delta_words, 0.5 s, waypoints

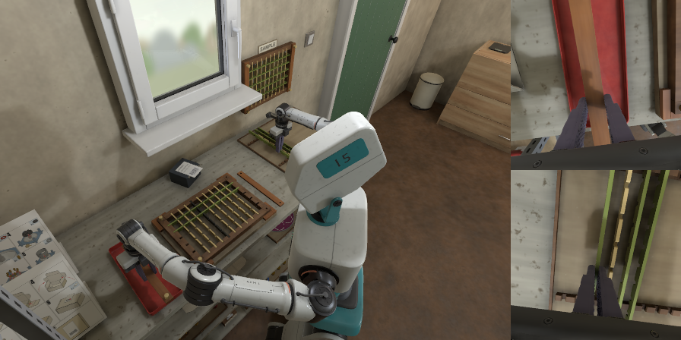R 159 1101 1311, 0 100 0, 71 0 71, 5. L -359 1036 527, 0 100 0, 71 0 71, 29. Base. Camera 1147, 2 69 72, 100 -2 0

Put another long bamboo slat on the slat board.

R left 1 down 16 away 1 close 5 L up 1 tipaway 0 close 29 B500500500
